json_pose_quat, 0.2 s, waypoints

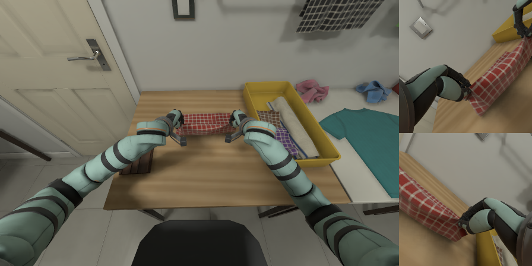R 532 -136 86, 34 12 -93, 94 1 34, 0, tips 15 39 103, 18 47 105, 4 42 103. L 515 75 103, 32 -16 -93, -93 14 -34, 0, tips 11 -41 101, 19 -46 105, 2 -47 105. Base. Head 0 46. Camera 143 0 550, 59 0 -81, 0 -100 0
{"right": {"position": [0.532, -0.136, 0.086], "rotation": [0.082, 0.685, 0.705, 0.165], "gripper": 0.000, "thumb": [0.015, 0.039, 0.103], "index": [0.018, 0.047, 0.105], "middle": [0.004, 0.042, 0.103]}, "left": {"position": [0.515, 0.075, 0.103], "rotation": [0.071, -0.635, 0.751, -0.168], "gripper": 0.000, "thumb": [0.011, -0.041, 0.101], "index": [0.019, -0.046, 0.105], "middle": [0.002, -0.047, 0.105]}, "base": [0.000, 0.000, 0.000], "head": [-0.001, 0.799]}

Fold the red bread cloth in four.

{"right": {"position": [0.500, -0.136, 0.058], "rotation": [0.091, 0.682, 0.710, 0.154], "thumb": [0.017, 0.065, 0.086], "index": [0.016, 0.025, 0.094], "middle": [0.004, 0.035, 0.099]}, "left": {"position": [0.480, 0.074, 0.072], "rotation": [0.071, -0.635, 0.751, -0.167], "thumb": [0.017, -0.064, 0.087], "index": [0.017, -0.025, 0.094], "middle": [0.004, -0.037, 0.100]}}
